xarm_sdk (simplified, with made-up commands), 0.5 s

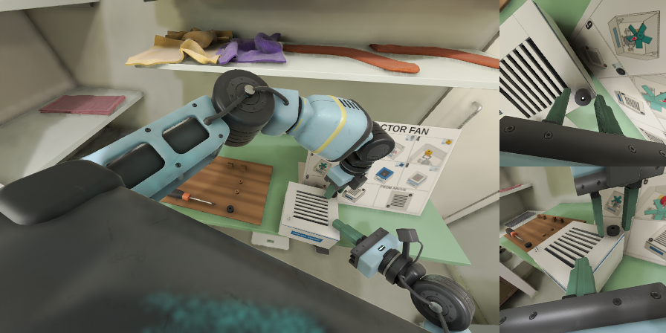R 391 -115 962, 56 75 -36, 80 -60 0, 0. L 497 -93 967, 0 1 -100, 78 -63 0, 40. Base. Camera 115 33 1418, 61 27 -74, 41 -91 0
right.set_servo_cartesian([391.4, -115.3, 961.5, -179.6, -68.7, 53.0])
right.set_gripper_position(0)
left.set_servo_cartesian([496.6, -92.6, 967.4, -179.8, -0.4, 51.2])
left.set_gripper_position(311)
base.move(0.0, 0.0, 0.0)

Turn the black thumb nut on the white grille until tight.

right.set_servo_cartesian([391.5, -115.5, 958.7, -179.3, -68.1, 52.8])
left.set_servo_cartesian([496.7, -92.9, 967.3, -180.2, -0.5, 90.8])
base.move(0.2, 0.0, 0.0)
